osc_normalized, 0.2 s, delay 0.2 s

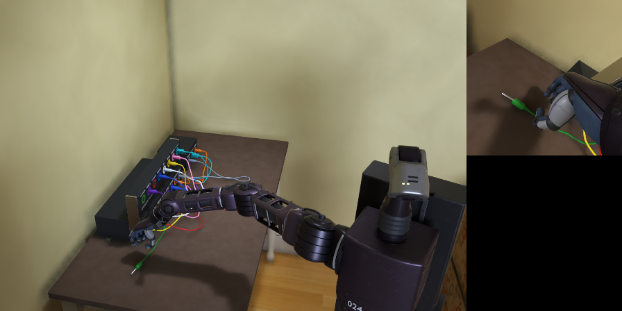R 89 -768 58, 19 6 -98, 27 -96 -1, 13, tips 14 21 90, 14 58 91, 5 36 62, -8 34 56, -18 33 50. Base. Camera 876 139 1054, -72 -50 -48, -57 82 1

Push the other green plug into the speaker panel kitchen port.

[0.082, 0.024, -0.111, -0.006, 0.012, -0.021, 0.66, 0.000, 0.000, 0.000, 0.000, 0.000, 0.000, 0.000, 0.000, 0.000, 0.000, 0.000, 0.000, 0.000, 0.000, 0.000, 0.000, 0.000, 0.000]
